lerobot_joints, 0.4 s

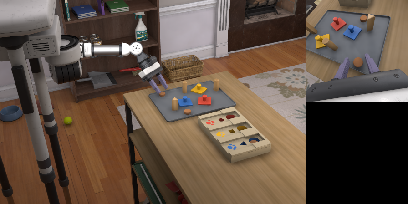R joints -105 78 98 109 72 58 53, 645 236 40, 44 -50 -74, -75 -67 0, 47. Torso joints 636. Base. Camera 374 -1357 966, 12 84 -53, 99 -16 -4
{"j1.pos": -104.6, "j2.pos": 77.7, "j3.pos": 97.8, "j4.pos": 108.8, "j5.pos": 71.6, "j6.pos": 57.9, "j7.pos": 53.0, "grip.pos": 42, "t1.pos": 636.0, "forward.pos": 0.0, "left.pos": 0.0, "turn_left.pos": 0.0}

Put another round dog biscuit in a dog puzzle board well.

{"j1.pos": -104.7, "j2.pos": 76.7, "j3.pos": 98.9, "j4.pos": 108.1, "j5.pos": 72.3, "j6.pos": 57.4, "j7.pos": 54.1, "grip.pos": 25, "t1.pos": 636.0, "forward.pos": -0.2, "left.pos": 0.1, "turn_left.pos": 0.0}
